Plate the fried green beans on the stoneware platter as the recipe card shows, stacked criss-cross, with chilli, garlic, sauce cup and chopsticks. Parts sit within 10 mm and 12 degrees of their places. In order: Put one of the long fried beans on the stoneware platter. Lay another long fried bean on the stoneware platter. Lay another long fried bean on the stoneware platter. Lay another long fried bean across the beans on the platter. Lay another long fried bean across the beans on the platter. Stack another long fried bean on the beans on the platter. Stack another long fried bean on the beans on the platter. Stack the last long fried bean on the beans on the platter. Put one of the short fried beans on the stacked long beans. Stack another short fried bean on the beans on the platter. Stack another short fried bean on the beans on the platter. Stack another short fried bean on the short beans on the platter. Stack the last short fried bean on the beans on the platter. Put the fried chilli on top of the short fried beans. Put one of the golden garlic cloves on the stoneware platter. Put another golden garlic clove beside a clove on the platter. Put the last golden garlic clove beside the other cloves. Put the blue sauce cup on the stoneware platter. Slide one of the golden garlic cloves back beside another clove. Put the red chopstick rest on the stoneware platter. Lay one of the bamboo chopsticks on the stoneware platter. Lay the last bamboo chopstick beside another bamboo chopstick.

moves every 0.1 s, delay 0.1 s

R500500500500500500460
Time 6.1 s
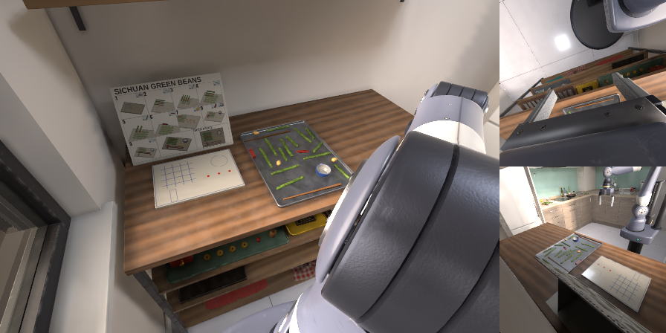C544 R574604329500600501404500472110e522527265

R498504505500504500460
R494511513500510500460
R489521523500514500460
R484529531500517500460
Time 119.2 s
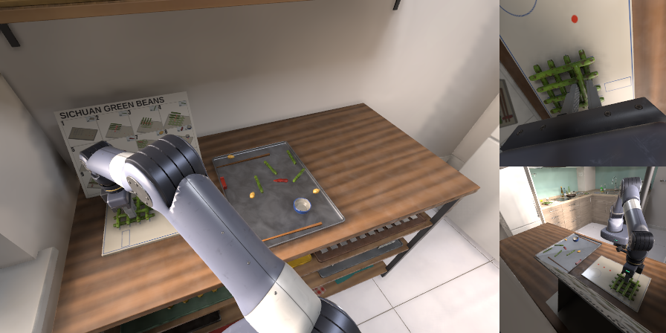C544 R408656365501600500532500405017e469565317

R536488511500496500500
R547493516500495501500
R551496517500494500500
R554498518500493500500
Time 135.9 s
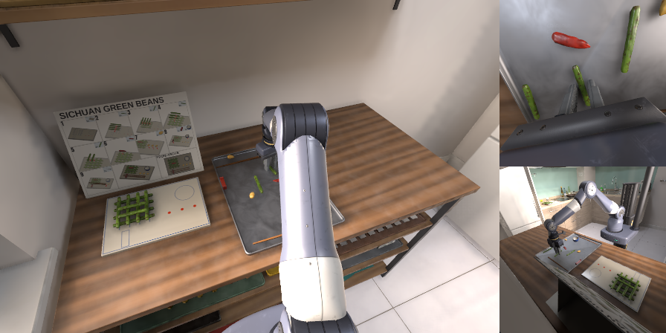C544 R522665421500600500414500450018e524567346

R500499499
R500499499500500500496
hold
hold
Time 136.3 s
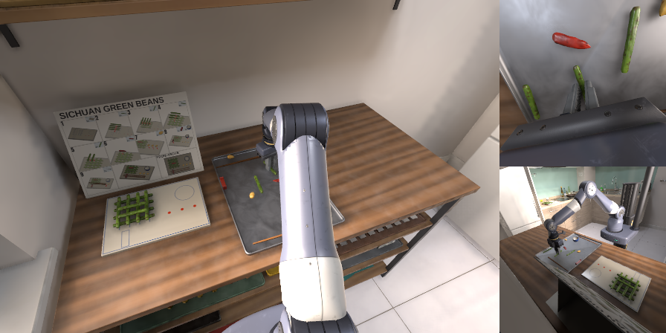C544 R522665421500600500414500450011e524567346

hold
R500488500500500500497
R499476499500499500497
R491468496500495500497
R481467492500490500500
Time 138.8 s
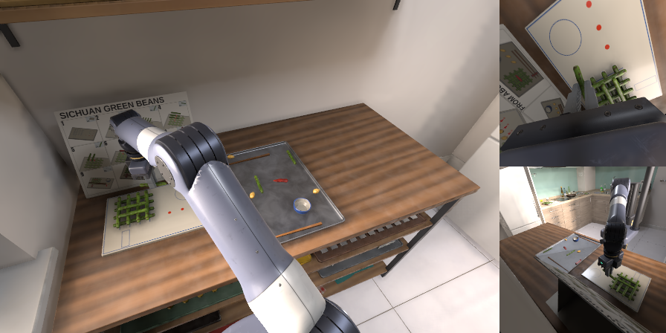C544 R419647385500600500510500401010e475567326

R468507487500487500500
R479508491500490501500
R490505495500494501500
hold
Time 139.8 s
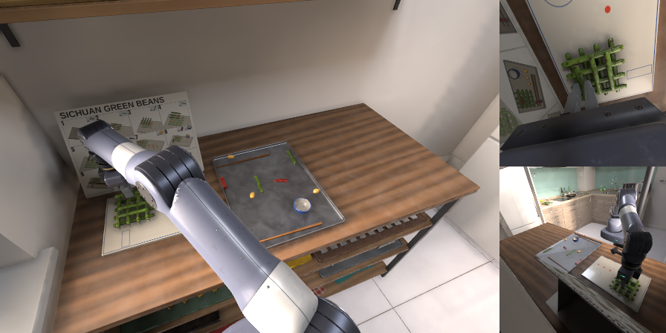C544 R403651379500600500531500405010e466577324

R502499500
hold
hold
R501507498
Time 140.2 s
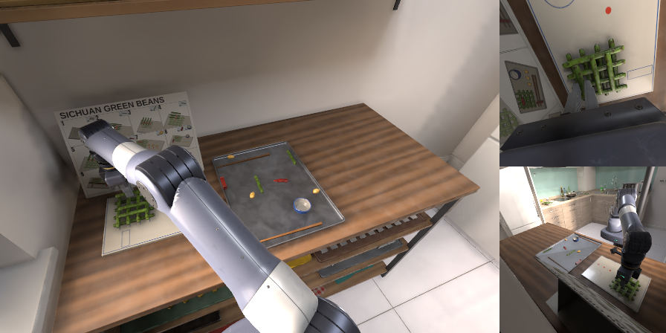C544 R403651379500600500531500405010e466577325

R501514498
R500514498
R501510499
R501507499
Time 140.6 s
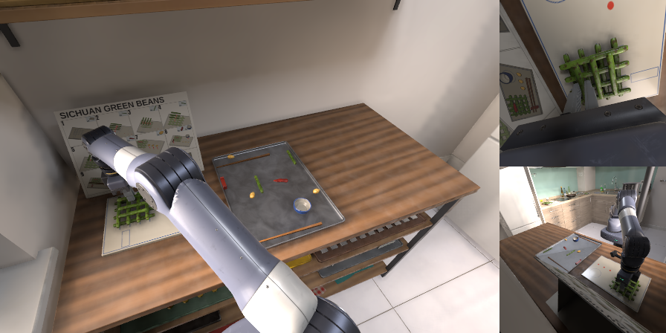C544 R403656379500600500531500405010e465578325

R501505500
hold
hold
hold
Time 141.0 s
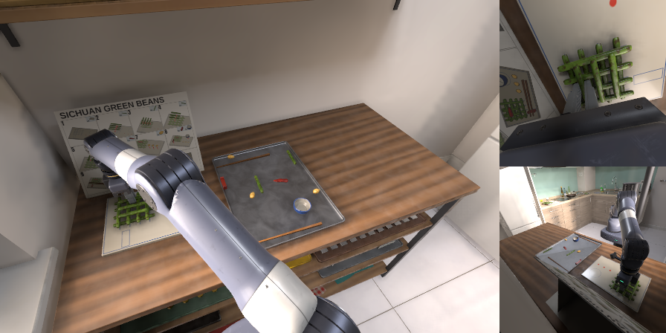C544 R403658379500600500531500405010e465579325

R502499499500501500507
hold
hold
hold
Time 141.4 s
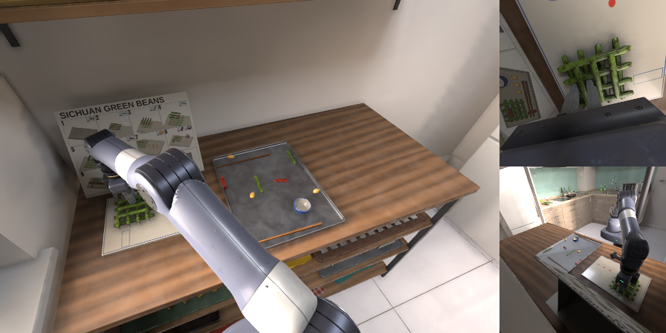C544 R403658379500600500531500405017e465579325

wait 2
R501487500
R503477501500500500503
R517479506500505500500
R533488512500510500500
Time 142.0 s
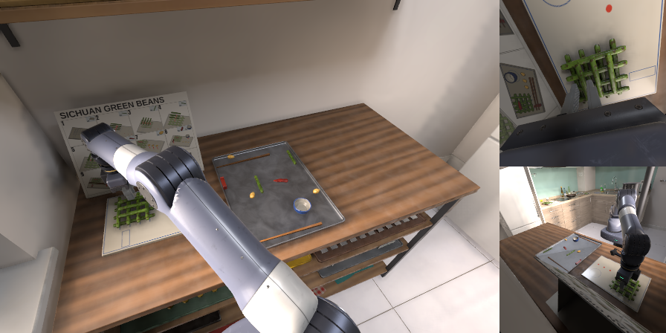C544 R404652379500600500530500405020e466577325

R544493517500513501500
R549496519500515500500
R551498520500516500500
R551499519500516500500
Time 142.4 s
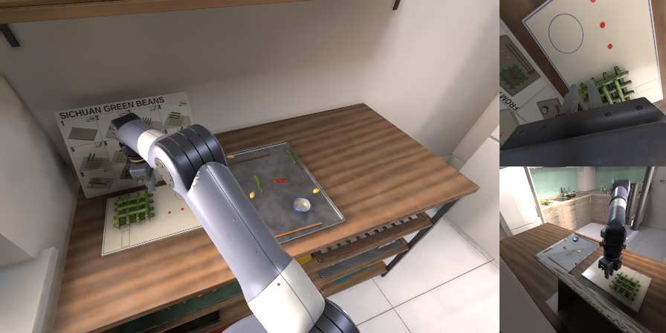C544 R423650387500600500509500400020e476567327

R551499519500516500500
R551499520500516500500
R550499519500516500500
R551499519500516499500
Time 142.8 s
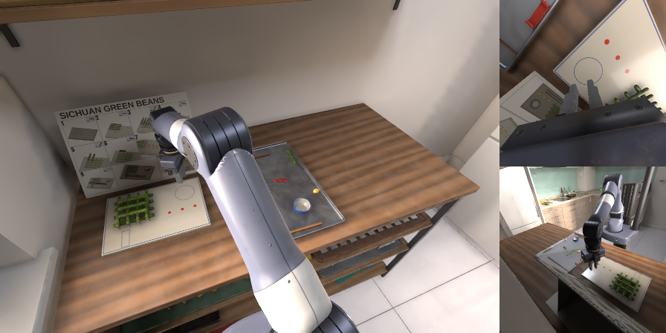C544 R445650395499600500485500401020e487561330

R550499520501515499500
R550499520501515500500
R551499519500516500500
R551499519500516500500
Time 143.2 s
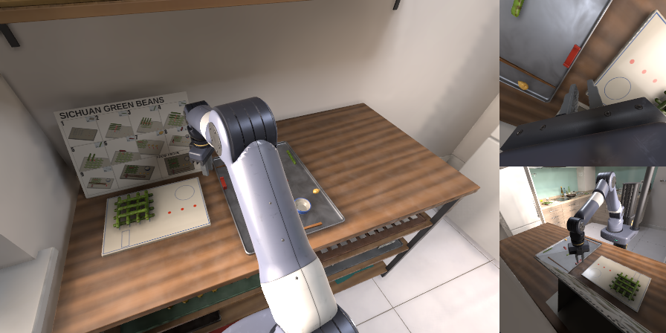C544 R467650404499600500462500407020e498558333

R551499520500516500500
R550499520500516500500
R549500519500516499500
R550499519500516499500
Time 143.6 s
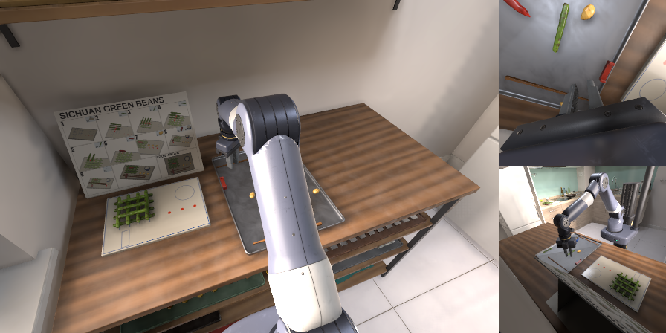C544 R489650413499600500441499420020e508558337

R550499519500515500500
R550499519500515500500
R550500519501516500500
R550500519501516500500
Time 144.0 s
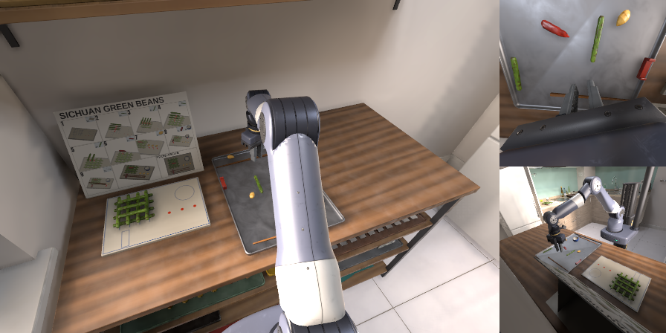C544 R511650421499600500423499436020e518561342

R550500520500516499500
R549500520500516499500
R546502518500516500500
R541504515500515500500
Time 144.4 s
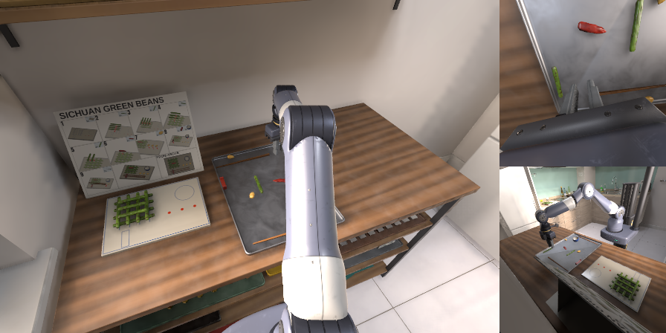C544 R533651430500600500410500457020e529569348

R532507512501513500500
R522508508501510500500
R511505504
R504501501500502499500
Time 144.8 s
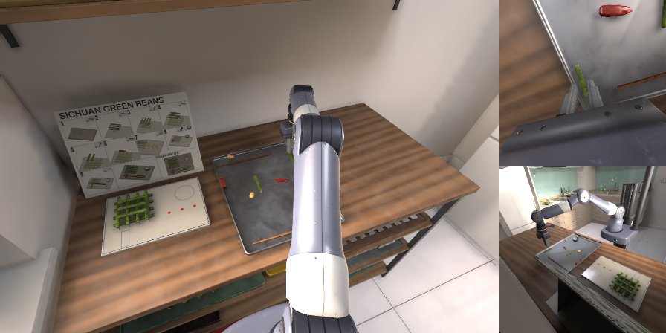C544 R545654434499600500404499473020e536577352

R500499499
hold
R500501499
R501508498
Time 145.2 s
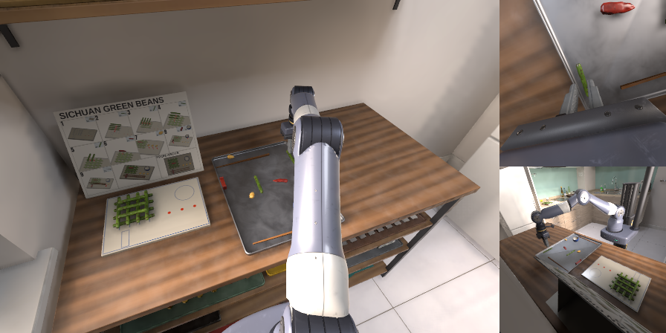C544 R545654434500600500403500474020e536578352

R501517497500499500500
R501520497
R500518498
R500513499
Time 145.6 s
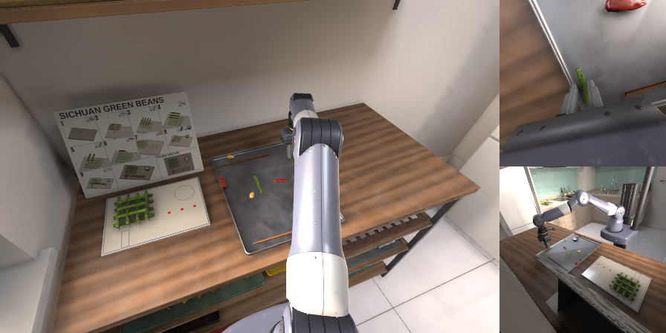C544 R546661434500600500404500473020e536579353

R500508500
hold
R500501499
R500499499500500500494
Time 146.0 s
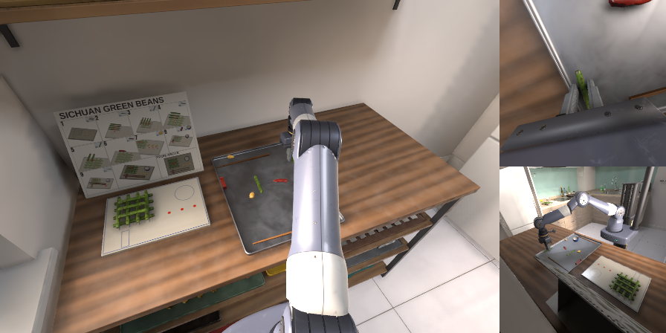C544 R546665434500600500404500473020e537581354

R500499499
R500499499500500500494
hold
R500499499500500500497
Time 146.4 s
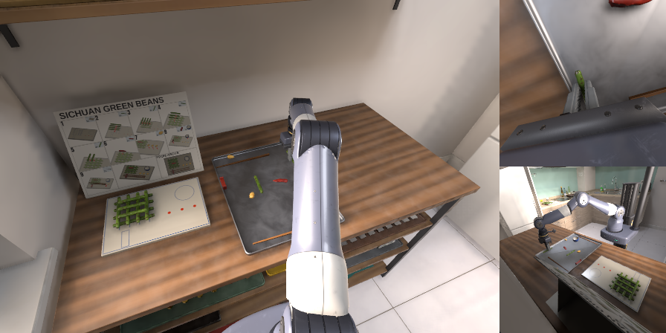C544 R546665434500600500404500473011e537581354

hold
R500499499500500500497
R500499499500500500497
R500499499501500500497
hold
R500499499500500500497
hold
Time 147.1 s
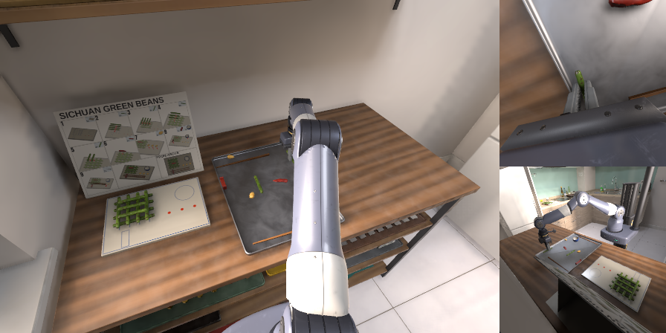C544 R546665434500600501404500473010e536581354

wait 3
R500500499
hold
R499500498
hold
R500500499
hold
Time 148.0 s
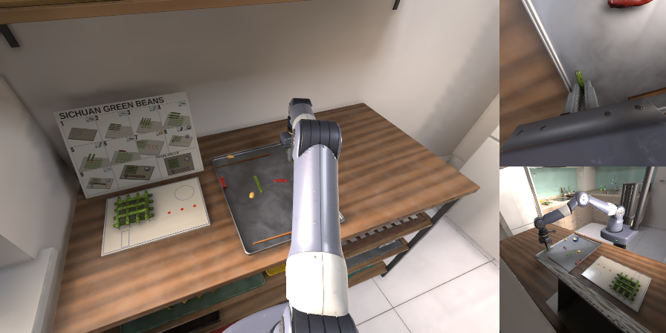C544 R545665434500600500404500473010e536581354

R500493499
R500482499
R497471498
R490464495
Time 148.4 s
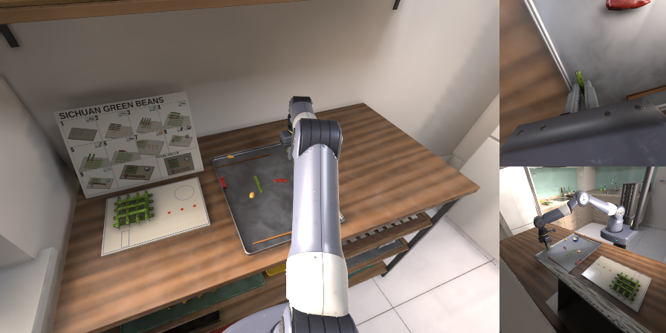C544 R545662433500600500404500473010e536579353

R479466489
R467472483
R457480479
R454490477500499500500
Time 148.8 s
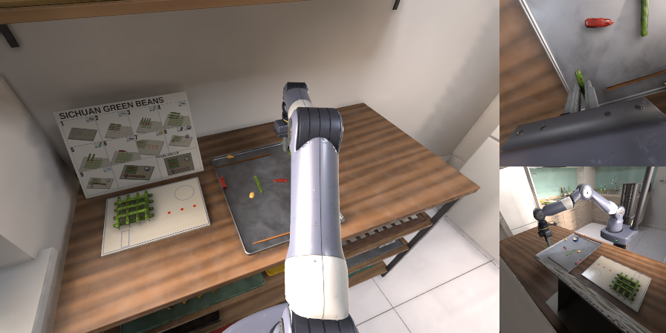C544 R536648429500600500404500473011e531568348

R453496477
R453498477
R452499476
R453499476
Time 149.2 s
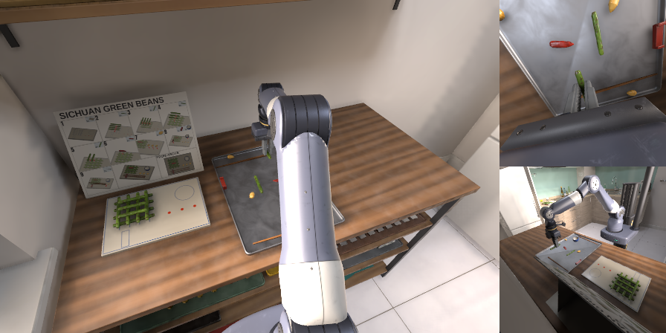C544 R515645420500600501404500472010e522559340

R452498476
R452499476500499500500
R452499476
R452499476
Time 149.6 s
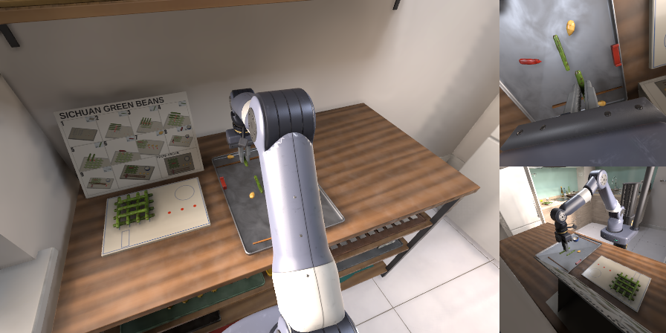C544 R494645411500600501404501472010e512554335

R452499476
R453499476
R453499477500499501500
R454499477
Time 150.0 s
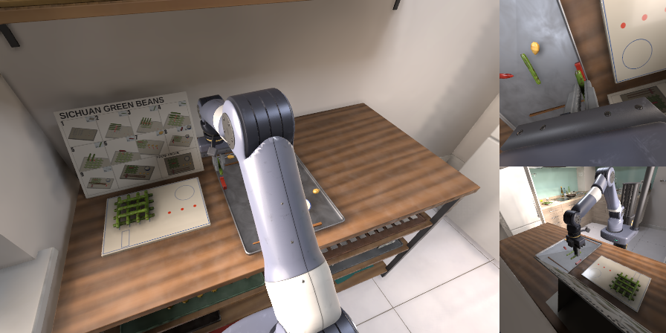C544 R473645401501600501404501472010e502552329

R452499477
R452499476
R452500476
R453500476500499500500
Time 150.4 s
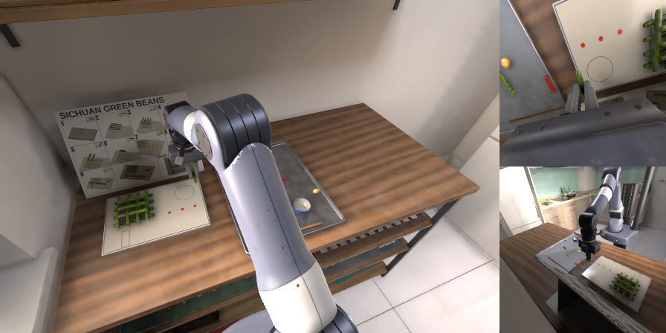C544 R452645391500600501404500471010e493553325

R454499477
R452499476
R453499477
R453499477
